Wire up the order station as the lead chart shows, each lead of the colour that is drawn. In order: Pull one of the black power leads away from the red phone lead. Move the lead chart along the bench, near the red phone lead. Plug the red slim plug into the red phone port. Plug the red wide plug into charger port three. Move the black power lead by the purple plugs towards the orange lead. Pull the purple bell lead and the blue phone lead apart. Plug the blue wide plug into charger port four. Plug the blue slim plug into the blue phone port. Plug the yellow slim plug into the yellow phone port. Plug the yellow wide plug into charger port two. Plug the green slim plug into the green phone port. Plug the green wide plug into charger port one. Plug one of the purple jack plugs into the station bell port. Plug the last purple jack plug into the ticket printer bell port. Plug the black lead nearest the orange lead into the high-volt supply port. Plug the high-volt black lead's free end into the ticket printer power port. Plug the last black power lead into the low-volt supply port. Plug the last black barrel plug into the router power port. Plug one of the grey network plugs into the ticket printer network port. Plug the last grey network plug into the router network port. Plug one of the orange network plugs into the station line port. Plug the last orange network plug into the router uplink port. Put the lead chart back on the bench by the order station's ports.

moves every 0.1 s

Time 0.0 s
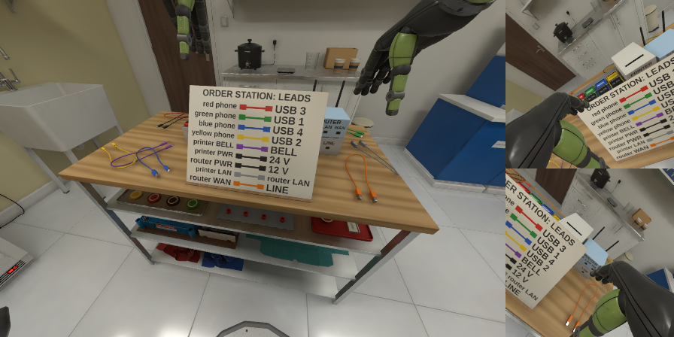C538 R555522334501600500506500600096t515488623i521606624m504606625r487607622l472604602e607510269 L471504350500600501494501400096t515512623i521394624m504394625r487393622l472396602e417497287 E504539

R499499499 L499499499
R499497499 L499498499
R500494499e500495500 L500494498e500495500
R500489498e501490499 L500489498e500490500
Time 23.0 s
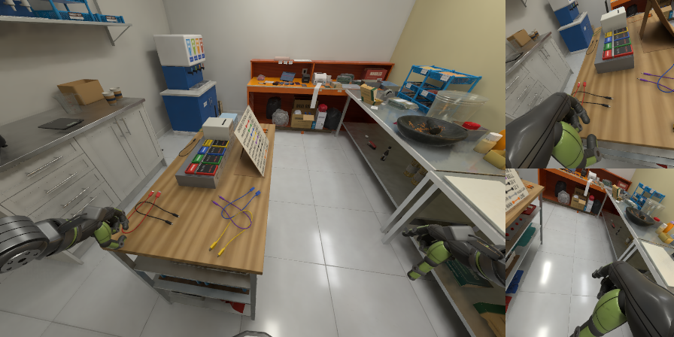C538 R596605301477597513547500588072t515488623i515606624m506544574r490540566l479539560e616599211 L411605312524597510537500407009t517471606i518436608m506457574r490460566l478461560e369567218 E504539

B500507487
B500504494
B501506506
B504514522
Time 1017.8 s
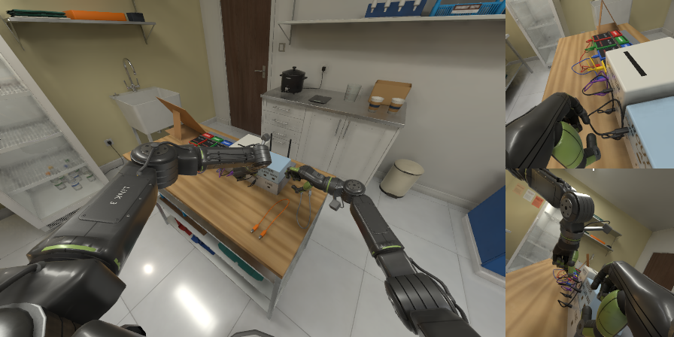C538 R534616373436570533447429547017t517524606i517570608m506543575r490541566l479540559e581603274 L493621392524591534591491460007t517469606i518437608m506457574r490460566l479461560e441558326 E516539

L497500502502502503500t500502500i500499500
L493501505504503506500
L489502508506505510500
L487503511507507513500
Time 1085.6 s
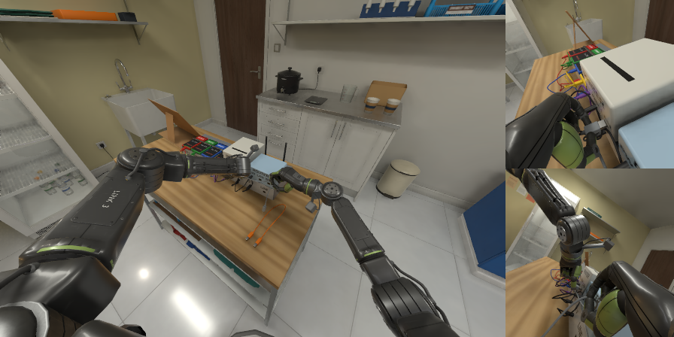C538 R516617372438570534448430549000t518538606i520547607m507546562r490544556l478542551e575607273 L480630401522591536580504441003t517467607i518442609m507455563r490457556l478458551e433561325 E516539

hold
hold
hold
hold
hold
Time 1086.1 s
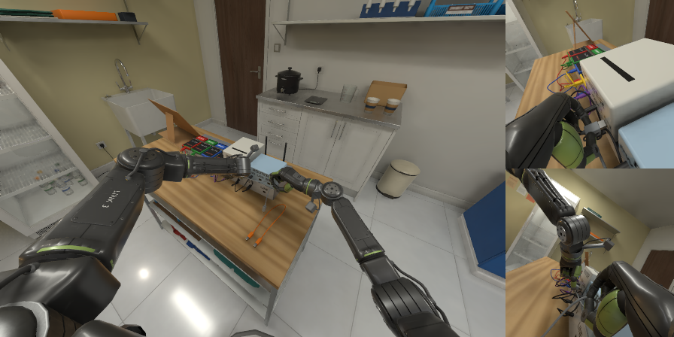C538 R516617371438570534448430549000t518538606i520547607m507546562r490544556l478542551e575607273 L480630401522591536580504441003t517467607i518442609m507455563r490457556l478458551e433561325 E516539

hold
hold
hold
hold
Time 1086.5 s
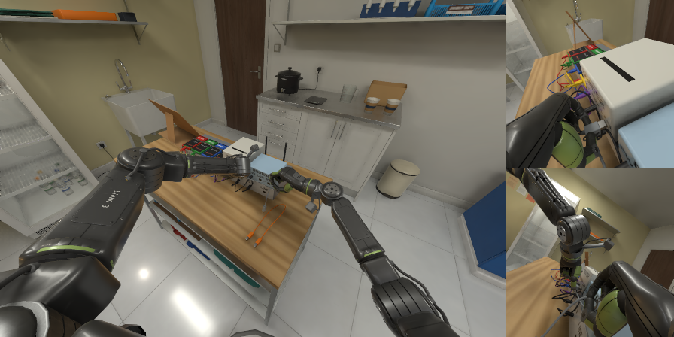C538 R516617371438570534448430549000t518538606i520547607m507546562r490544556l478542551e575607273 L480630401522591536580504441003t517467607i518442609m507455563r490457556l478458551e433561325 E516539

hold
hold
hold
L504499500
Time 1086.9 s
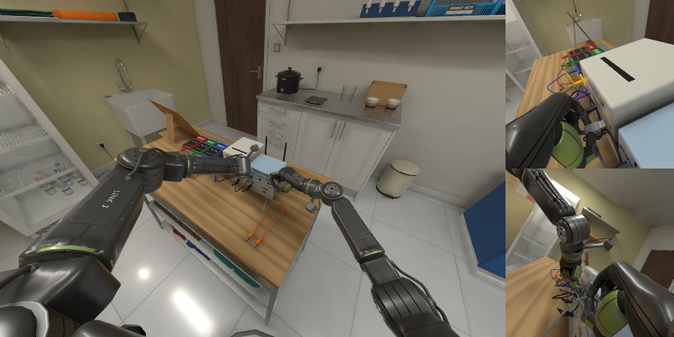C538 R516617371438570534448430549000t518538606i520547607m507546562r490544556l478542551e575607273 L480630401522591536580504441002t517467607i518442609m507455563r490457556l478458551e433561325 E516539

L504499499
L505499499
L505498499
L505497499
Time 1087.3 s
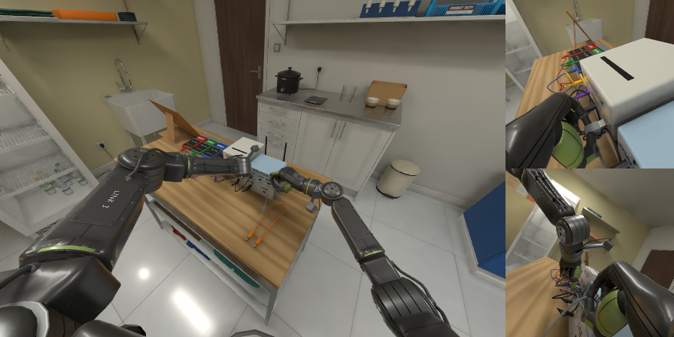C538 R516617371438570534448430549000t518538606i520547607m507546562r490544556l478542551e575607273 L480631401522590537580504441003t518467607i518442609m507455563r490457556l478458551e433561325 E516539

L505497500
hold
L502498500
hold
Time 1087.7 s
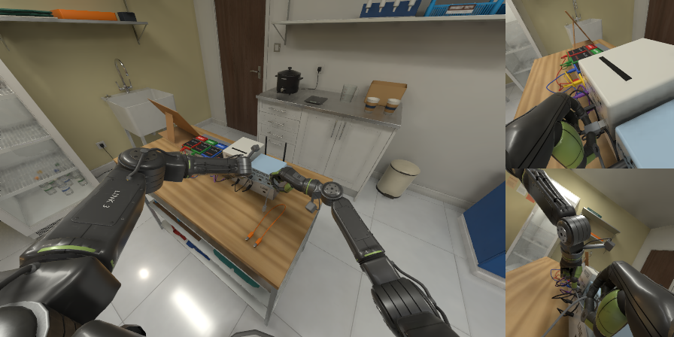C538 R516617371438570534448430549000t518538606i520547607m507546562r490544556l478542551e575607272 L480631401522591536580504440002t518466607i518443609m507455563r490457556l478458551e433561325 E516539

L503498499
hold
hold
hold
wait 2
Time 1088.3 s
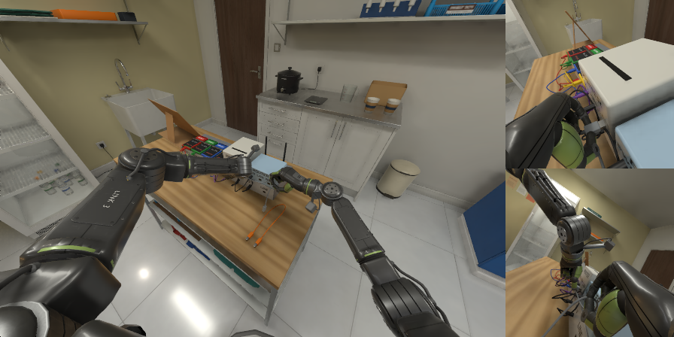C538 R516617371438570534448430549000t518538606i520547607m507546562r490544556l478542551e575607272 L481631401522591536580504440002t518466606i518443608m507455563r490457556l478458551e433561325 E516539

L503498501501500499500
L504498501502499498500
L505497501503498498500e506499501
L506497501502498498500
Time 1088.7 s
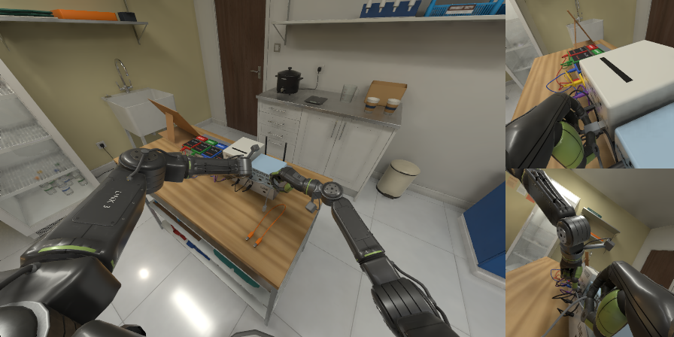C538 R516617371438570534448430549000t518538606i520547607m507546562r490544556l478542551e575607273 L481630402523589539582504442002t517466606i518443608m507455563r490457556l478458551e434561325 E516539

L506498502501498498500
L507499503
L506498503
L505497503500499500500
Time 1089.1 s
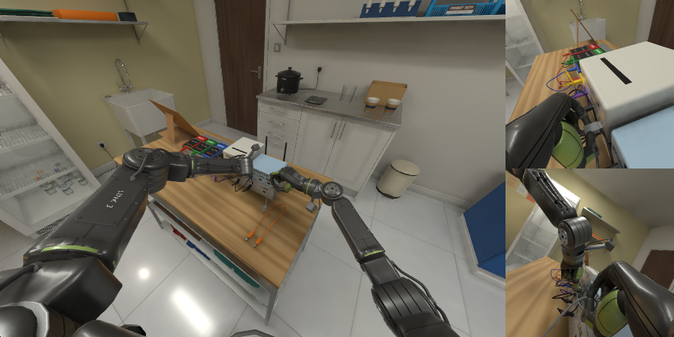C538 R516617371438571534448430549000t518538606i520547607m507546562r490544556l478542551e576607273 L482630403524589540583503444002t517466606i518442609m507455563r490457556l478458551e435561326 E516539

L506497504500499499500
L507496504
hold
hold
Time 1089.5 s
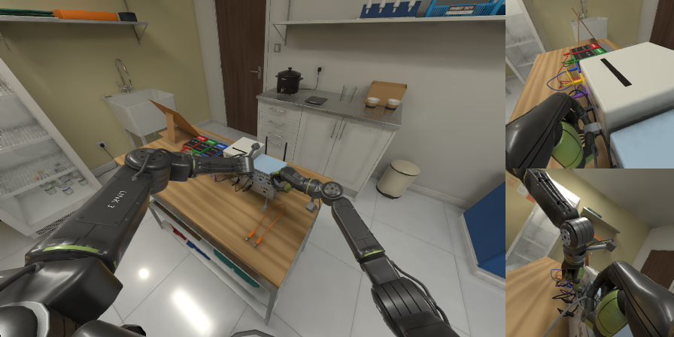C538 R516617372438571534448430549000t518538606i520547607m507546562r490544556l478542551e576607273 L482630404524589540584502446001t516465606i518442609m507455563r490457556l478458551e436561326 E516539

L507497502501500500500
hold
hold
L507497502501497499500
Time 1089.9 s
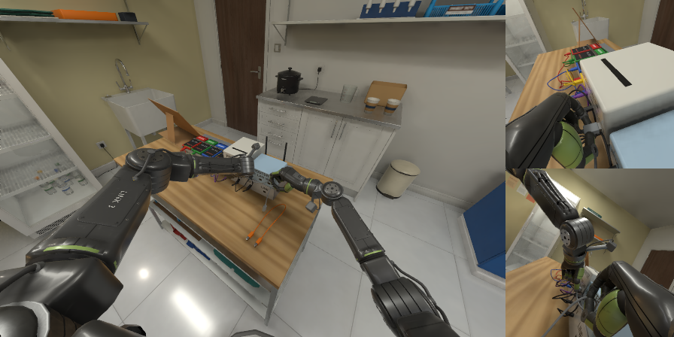C538 R516617372438570534448430549000t518538606i520547607m507546562r490544556l478542551e576607273 L482630404523589540584502446002t516465606i518442609m507455563r490457556l478458551e437561326 E516539

L508497502501492499500
L510497501501490499500
L511497501501491498500
L510497502501495498500
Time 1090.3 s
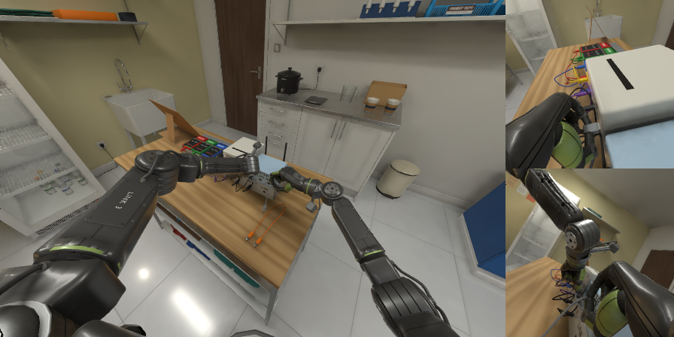C538 R516617372438571534448430549000t518538606i520547607m507546562r490544556l478542551e576607273 L483630404519588544591501458002t515465606i518442609m507455563r490457556l478458551e442563326 E516539

L509498502501498499500
hold
hold
L507497501
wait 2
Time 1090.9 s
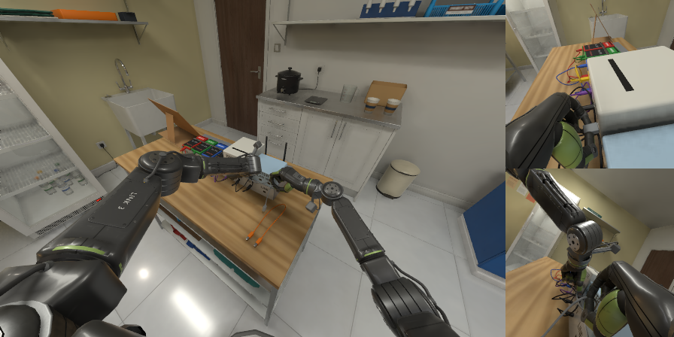C538 R516617372438571534448430549000t518538606i520547607m507546562r490544556l478542551e576607273 L483630404519587545592501461002t515465606i518441609m507455563r490457556l478458551e443564326 E516539

L507497501500502500500
L506497502500504500500
L506497502500505500500
L507496502500505500500
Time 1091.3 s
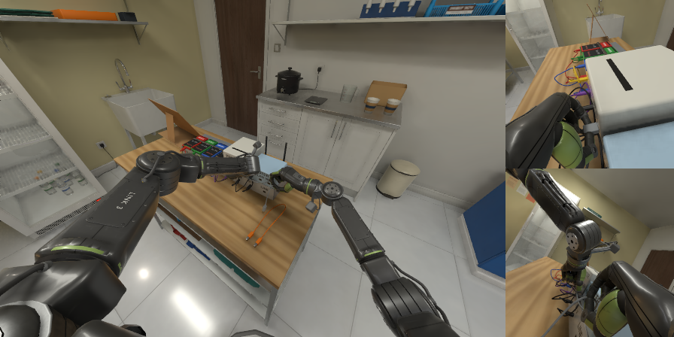C538 R516617372438570534448430549000t518538606i520547607m507546562r490544556l478542551e576607273 L483630404520588544591501457002t515465606i518441609m507455563r490457556l478458551e441563326 E516539

L507497501
hold
hold
L507497501
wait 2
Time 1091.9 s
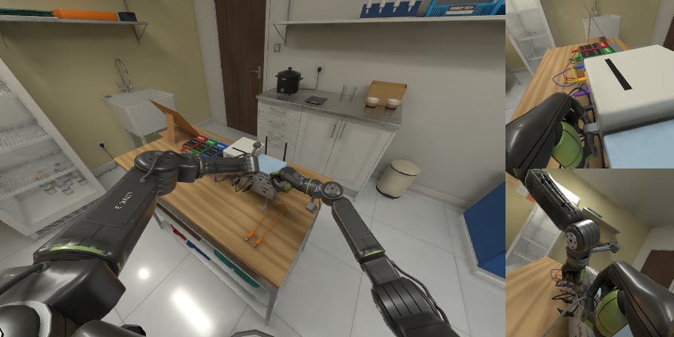C538 R516617372438570534448430549000t518538606i520547607m507546562r490544556l478542551e576607273 L483630404521588544590501456002t515465606i518441609m507455563r490457556l478458551e441563326 E516539

hold
hold
hold
L508497502
L507497501
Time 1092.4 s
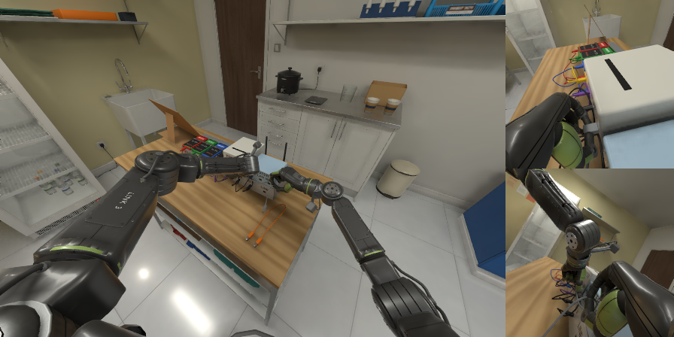C538 R516617372438571534448430549000t518538606i520547607m507546562r490544556l478542551e576607273 L483630404520588543590501456002t515465606i518441609m507455563r490457556l478458551e441563326 E516539

L505497500
L503498499
L502498498
L501498497
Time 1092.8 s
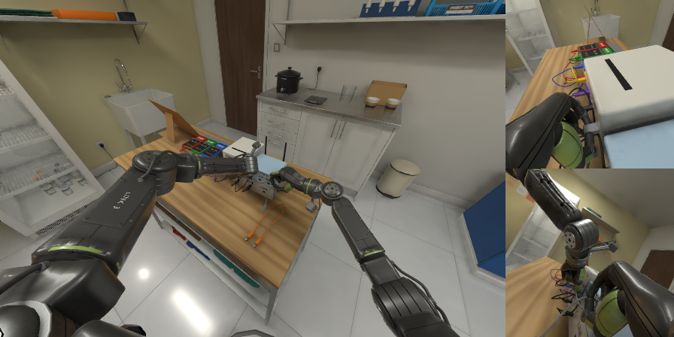C538 R516617371438570534448430549000t518538606i520547607m507546562r490544556l478542551e575607272 L483630403521587544589501455002t515466606i518441610m507455563r490457556l478458551e439563326 E516539

L500498497
L499499497
L500499498
Lt504479487
L501498499t503484491i503517488m500500502r500500502l501501501
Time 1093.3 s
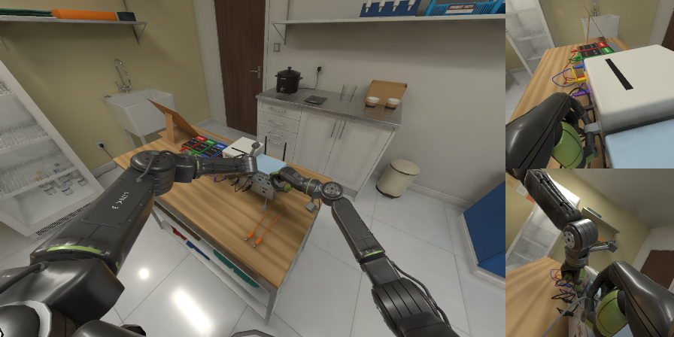C538 R516617371438570534448430549000t518538606i520547607m507546562r490544556l478542551e575607272 L482630403521587544589501455002t516466606i518441610m507455563r490457556l478458551e438563325 E516539

Lt502495497i501505495m500501507r501503504l500501503
Lt501503501i499496498m499501509r500502505l501502504
Lt501505501i499494498m499500506r500501504l500501503
Lt502506502i499494499m500500505r500500503l501501505
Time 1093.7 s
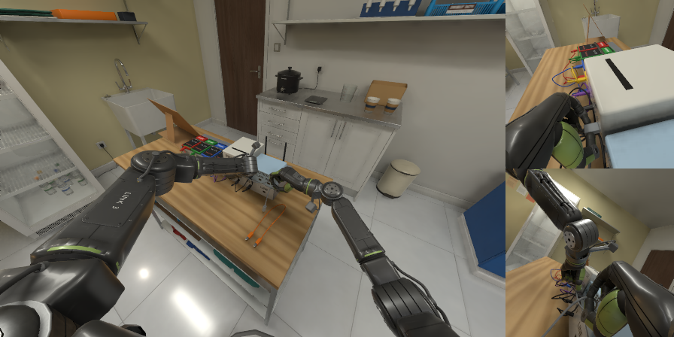C538 R516617371438570534448430549000t518538606i520547607m507546562r490544556l478542551e575607272 L482630403521588543589501455006t517468607i518438608m506456572r490460561l479460555e438563325 E516539

Lt501504500i499497500m500500502
Lt500500499i499500500m500500502r500500502l501501503
Li500501500r500500502
L499495497r500500502l500500501e500495500
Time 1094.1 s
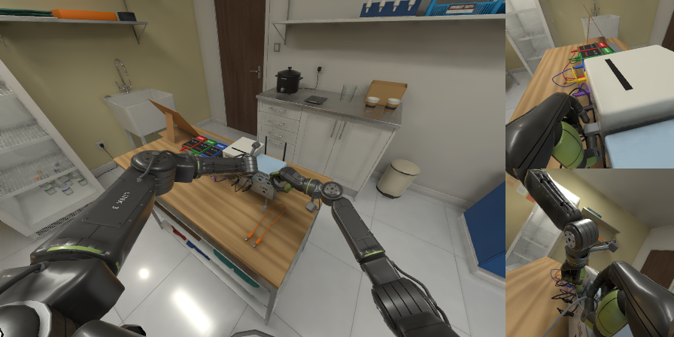C538 R516617371438570534448430549000t518538606i520547607m507546562r490544556l478542551e575607272 L482630403521588543589501455010t518471606i517435608m506456574r490460564l479461559e438563325 E516539

L498490496r500500502
L498485496
L497484494
L496482491
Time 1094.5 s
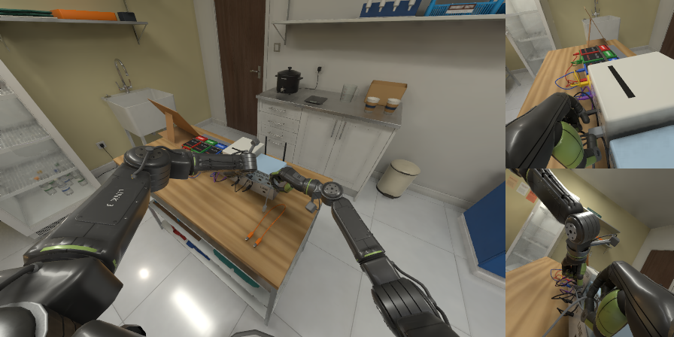C538 R516617371438570534448430549000t518538606i520547607m507546562r490544556l478542551e575607272 L481625402521588543589501455009t518470606i518435608m506456574r490460566l479461560e436559325 E516539

L494481489
L494484489
L494487491
L497493494
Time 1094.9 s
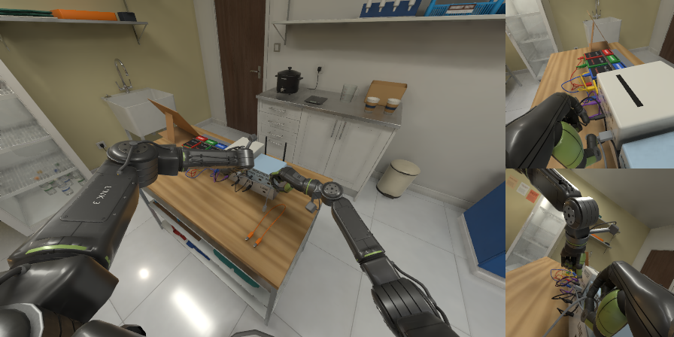C538 R516617371438570534448430549000t518538606i520547607m507546562r490544556l478542551e575607272 L479619398521587544589501455009t518470606i518435608m506456574r490460566l479461560e430556325 E516539

hold
hold
hold
hold
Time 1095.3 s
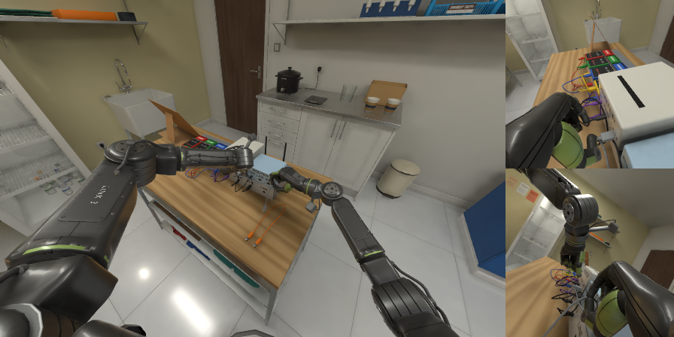C538 R516617371438570534448430549000t518538606i520547607m507546562r490544556l478542551e575607272 L478619397521588543589501455009t518470606i518435608m506456574r490460566l479461560e429555324 E516539

L495489492e493492499
L489478486e484485496
L485472481500501500500
L484472475499502501500t500504500i500496500
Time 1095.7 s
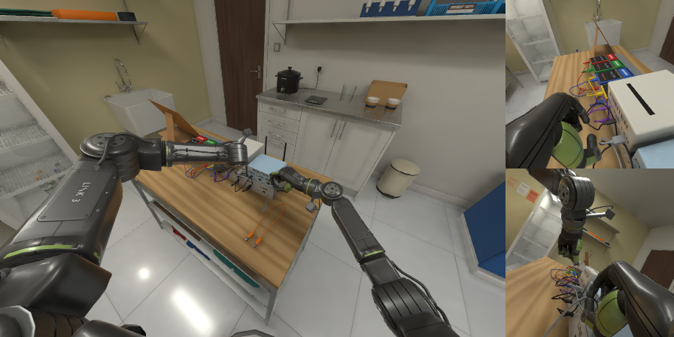C538 R516617371438570534448430549000t518538606i520547607m507546562r490544556l478542551e575607272 L473610391521588543589501454009t518470606i518435608m506456574r490460566l479461560e423550323 E516539

L487481466498507505500
R500499498499500499500 L493493457496514510500e479491491
R499497497498500498500 L498505451495519514500e486492493
R497494497497499496500 L502512448494521516500e490494495
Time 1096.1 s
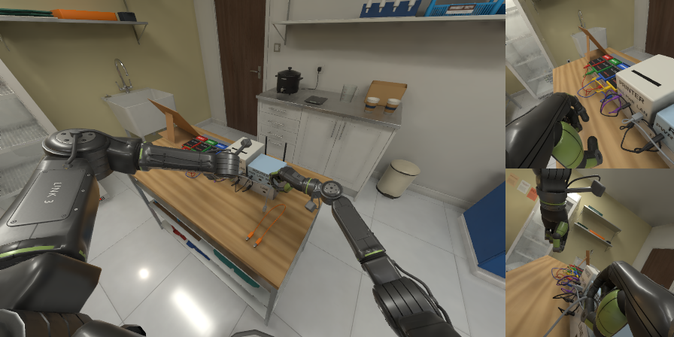C538 R516616371439573532446432550000t518538606i520547607m507546562r490544556l478542551e576607273 L471609372515593534575511435015t518474606i518431608m506456574r490460566l479461560e413546318 E516539

R495492496495498495500 L503515450494522517500
R493490495494499494500 L503513455494522517500
R491489495494499492500 L503511462494523517500
R489489494493498491500 L503509468495523516500e504493501
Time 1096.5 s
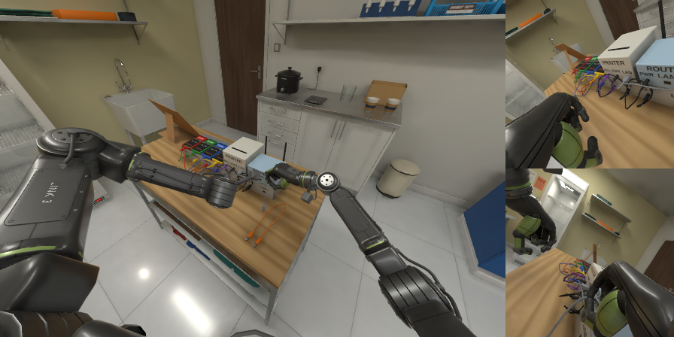C538 R512613369447581525438443555000t518538606i520547607m507546562r490544556l478542551e579602276 L471615354501597523545521413015t518474606i518431608m506456574r490460566l479461560e411545318 E516539

R488488493491498490500 L503507474495523516500e505492501
R486488493490498489500 L504506479496523517500e506494502
R484490494490498488500 L506506482496522517500e509496503
R482489494490498488500t501511494i502490493e490472521 L507505484497522516500e507500503
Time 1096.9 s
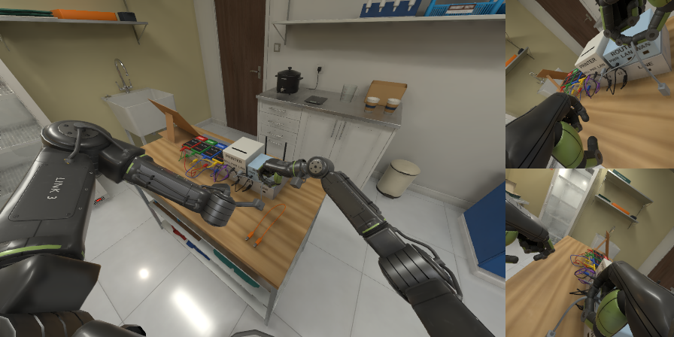C538 R506609366461592511429463560000t518538606i520547607m507546562r490544556l478542551e578592283 L472618345483596520508522403015t518474606i518431608m506456574r490460566l479461560e414542318 E516539

R483492494490498489500t501510495i502491494e487472519 L508505485497523516500e506505502
R484493496491498490500i502490493 L509505487498523516500e508502504
R485496496492498491500i502491494 L511506487499523516500e509508504
R487496496494498492500 L512506488500523516500e510507505
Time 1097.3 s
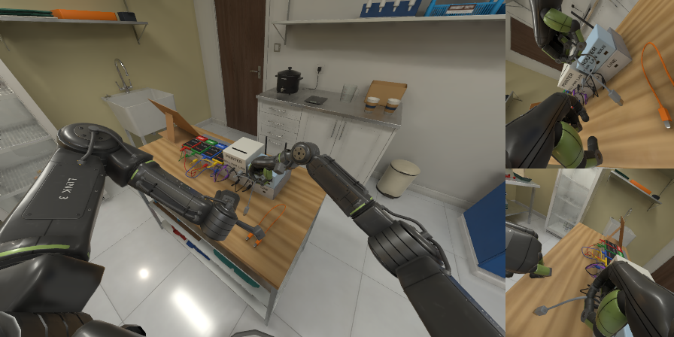C538 R500608365475597497423482561000t518538606i520547607m507546563r490544556l478542551e572581290 L476621340468591527469516406015t518474606i518431608m506456574r490460566l479461560e417544320 E516539

R489496496495499493500 L513506489500523516500e509511504
R491495497496499495500 L514505490501523516500e510507505
R494499497496499496500 L513507490502523516500e510511504
R495497498498499497500 L514506491503523516500e508513504
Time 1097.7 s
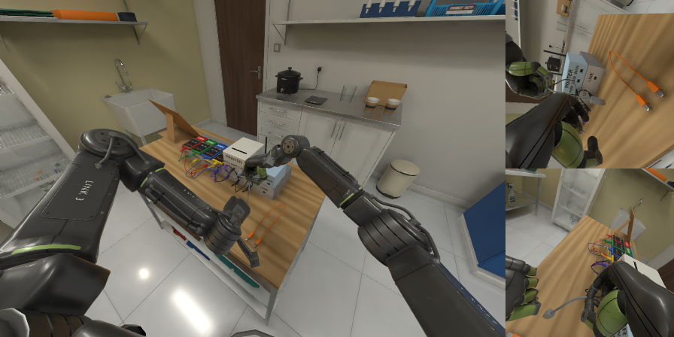C538 R497607364483598491421492561000t518538606i520547607m507546563r490544556l478542551e566576293 L481624337458581542436506424015t518474606i518431608m506456574r490460566l479461560e422548322 E516539

R498499498499500498500 L514508491503523516500e510514503
Re499496502 L515506492505524515500e509511503
Re500498501 L514507491505524516500e504518501
L512505492506522515500e500518500
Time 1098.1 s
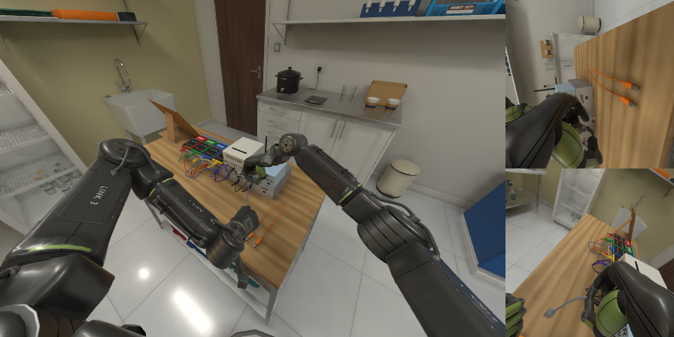C538 R496607364484598490421493561000t518538606i520547607m507546563r490544556l478542551e565575294 L487626334459567562413492451015t518474606i518431608m506456574r490460566l479461560e425555324 E516539

L509506499506520513500e495513499
L506506506505518511500e490511496
L502503512503511507500e485510494
L499500516
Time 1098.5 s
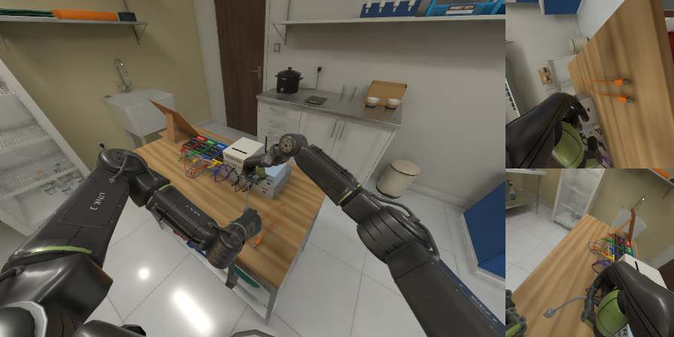C538 R496607364484598490421493561000t518538606i520547607m507546563r490544556l478542551e566575294 L489628339464557574407482469015t518474606i518431608m506456574r490460566l479461560e422560322 E516539

L499500511
hold
hold
hold
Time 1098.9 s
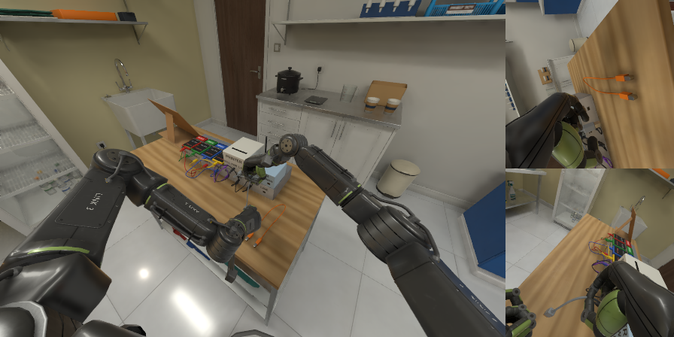C538 R496607364484598490421493561000t518538606i520547607m507546563r490544556l478542551e566575294 L489628341465558574407482469015t518474606i518431608m506456574r490460566l479461560e420560322 E516539

hold
hold
R501499498500502500500 L502499498501499501500t499501500
R503499497500505500500 L503499497501498502500
R505499496500508500500 L504499497501498502500
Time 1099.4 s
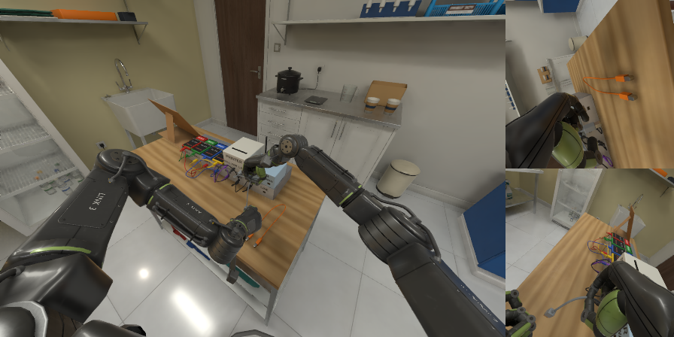C538 R497607363484598491423493564000t518538606i520547607m507546563r490544556l478542551e567576294 L489628340463557574407481467016t517475606i518431608m506456574r490460566l479461560e422560322 E516539

R506498496500511500500 L504499497502497502500
R506498496500512500500 L505499496502497503500
R506498496500513500500 L505499496502497503500
R506499495500513500500 L505499497503497503500
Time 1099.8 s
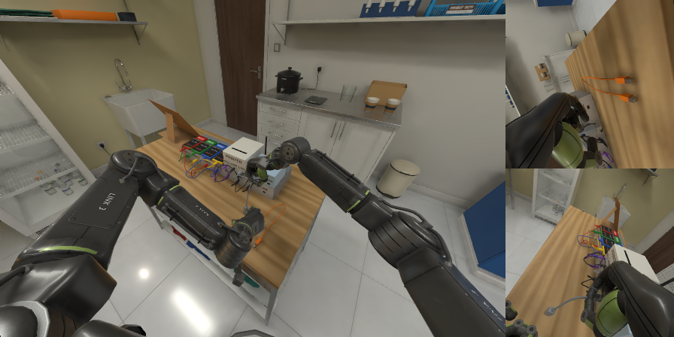C538 R499607362482598494436493576000t518538606i520547607m507546563r490544556l478542551e572577292 L491628340458553573410479463016t517475606i518431608m506456574r490460566l479461560e427562324 E516539

R506499495500513500500i502490493 L504499497502497503500
R505499496500511500500i502491494 L504499497502497503500
R504499496500510500500 L504499497502497502500
R503499497500508500500e505498499 L503500497
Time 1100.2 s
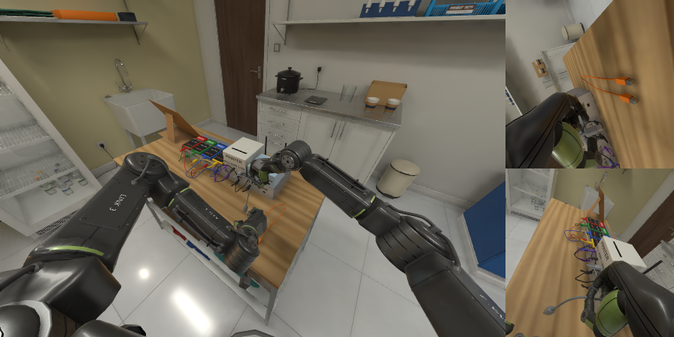C538 R500607361481598497450493587000t518538606i520547607m507546563r490544556l478542551e575579290 L492628339452549573412477458016t517475606i518431608m506456574r490460566l479461560e433564325 E516539

R503498498500505500500 L502499498501499501500
L501499498501499501500
R501499498
hold
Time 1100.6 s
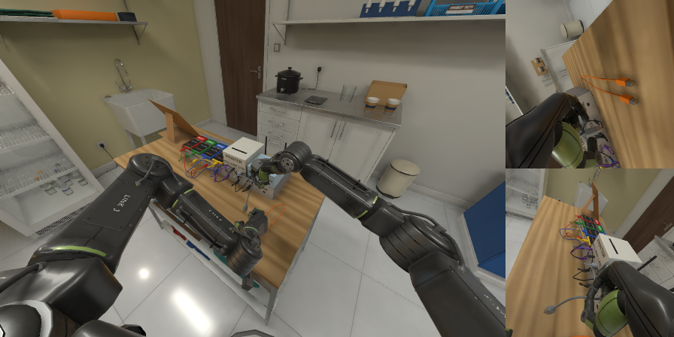C538 R501607361481598498454493589000t518538606i520547607m507546563r490544556l478542551e577578290 L492628338451548573413476457016t517475606i518431608m506456574r490460566l479461560e434565325 E516539

hold
L501500507500498501500
L502501516500495501500
L503501522501493502500e506497502
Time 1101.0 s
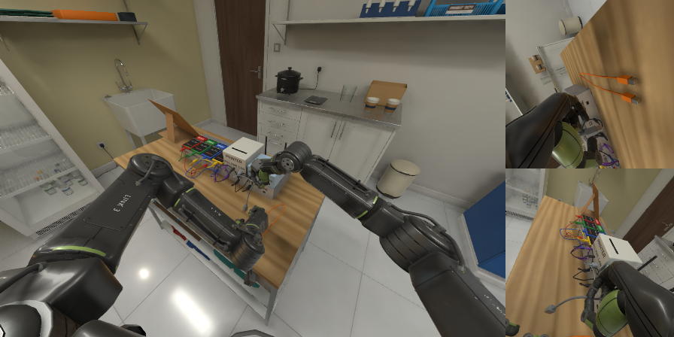C538 R501607361481598498454493589000t518538606i520547607m507546563r490544556l478542551e577578290 L493629342448548571415476454016t517475606i518431608m506456574r490460566l479461560e435565325 E516539

L503501523501493502500e508496502
L501500520501494501500
L499500515501496501500
L496500510
